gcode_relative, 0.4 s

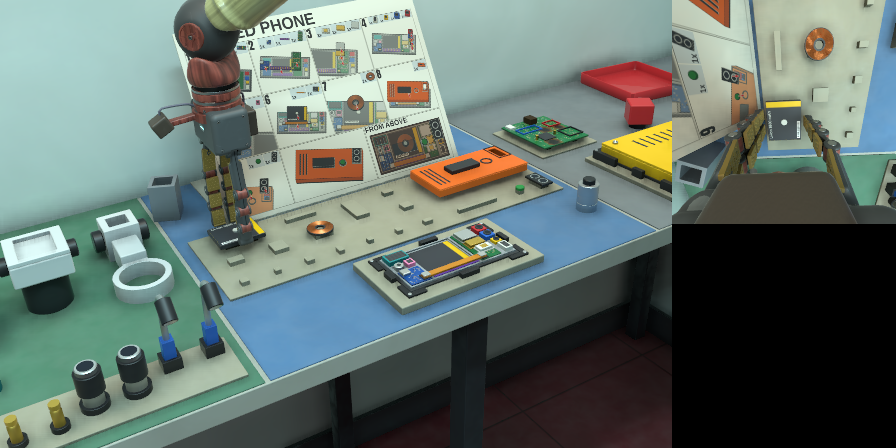R 576 598 31, 0 0 -100, -99 -12 0, 63. Camera -375 778 545, 83 -29 -48, -36 -93 -6

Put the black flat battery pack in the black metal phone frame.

G91 G1 X-0.5 Y-0.4 Z-0.4 A0.0 B0.0 C0.0 S54.3
